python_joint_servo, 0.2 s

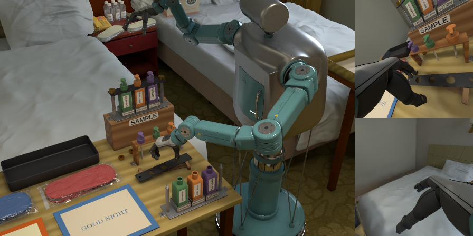R joints 38 63 19 119 50 -104 82, 477 -480 396, 56 31 -77, 48 -88 0, 96, tips 15 -12 123, 21 106 124, 4 106 125. L joints 82 37 -86 89 74 -46 14, 564 99 101, -6 -7 -100, -74 68 0, 62, tips 15 -8 124, 24 -85 126, 7 -85 125. Torso joints 285. Base. Camera 1056 1372 1220, -32 -76 -56, -92 40 -1
right.servo_j([0.667, 1.095, 0.338, 2.079, 0.874, -1.813, 1.430])
right.gripper.move(0.096)
right.move_thumb(0.015, -0.012, 0.123)
right.move_index(0.021, 0.106, 0.124)
right.move_middle(0.004, 0.106, 0.125)
left.servo_j([1.425, 0.642, -1.508, 1.561, 1.288, -0.803, 0.237])
left.gripper.move(0.062)
left.move_thumb(0.015, -0.008, 0.124)
left.move_index(0.024, -0.085, 0.126)
left.move_middle(0.007, -0.085, 0.125)
torso.move(0.285)
base.move(0.000, 0.000, 0.000)

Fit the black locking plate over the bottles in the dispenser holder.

left.servo_j([1.408, 0.592, -1.504, 1.484, 1.409, -0.794, -0.028])
left.move_index(0.023, -0.085, 0.126)
